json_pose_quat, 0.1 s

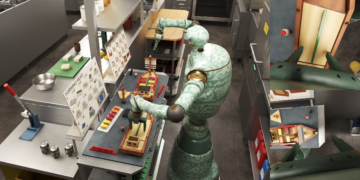R 428 -400 1178, 25 4 -97, 18 -98 0, 110. L 374 401 969, 0 0 -100, -100 0 0, 78. Base. Camera 67 1542 2081, 22 -79 -57, -97 -26 -2
{"right": {"position": [0.428, -0.400, 1.178], "rotation": [0.010, -0.988, -0.089, -0.130], "gripper": 0.110}, "left": {"position": [0.374, 0.401, 0.969], "rotation": [0.002, 0.708, -0.706, 0.000], "gripper": 0.078}, "base": [0.000, 0.000, 0.000]}

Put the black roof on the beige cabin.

{"right": {"position": [0.428, -0.401, 1.178]}, "left": {"position": [0.382, 0.383, 0.994], "rotation": [-0.005, 0.701, -0.713, -0.004]}}
